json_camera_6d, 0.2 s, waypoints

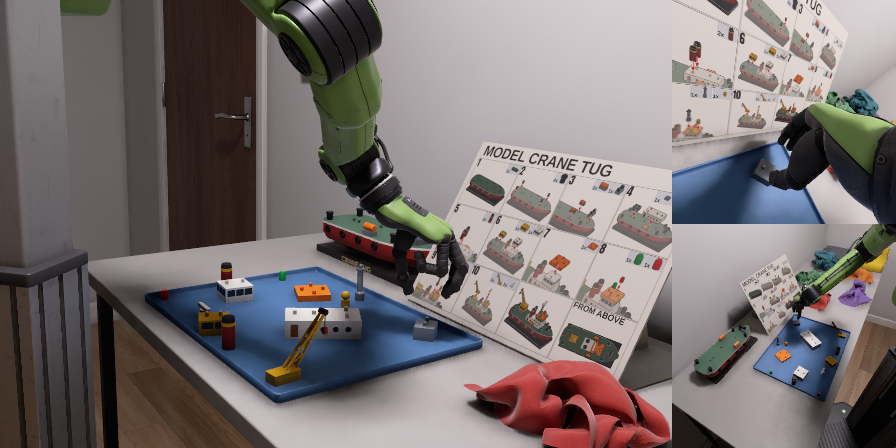R 132 90 1068, 5 97 22, 96 1 -26, 40, tips 15 19 124, 24 74 125, 6 74 125, -10 40 66. Base. Camera 397, 2 -98 -22
{"arm": {"position": [0.132, 0.090, 1.068], "rotation": [0.260, -0.223, 0.940, 0.964, 0.012, -0.264], "gripper": 0.040, "thumb": [0.015, 0.019, 0.124], "index": [0.024, 0.074, 0.125], "middle": [0.006, 0.074, 0.125], "ring": [-0.010, 0.040, 0.066]}, "base": [0.000, 0.000, 0.000]}

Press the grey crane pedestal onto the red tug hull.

{"arm": {"position": [0.131, 0.119, 1.073], "rotation": [0.271, -0.211, 0.939, 0.963, 0.052, -0.266], "gripper": 0.040, "thumb": [0.015, 0.019, 0.124], "index": [0.024, 0.074, 0.125], "middle": [0.006, 0.074, 0.125], "ring": [-0.010, 0.040, 0.066]}, "base": [0.000, 0.000, 0.000]}
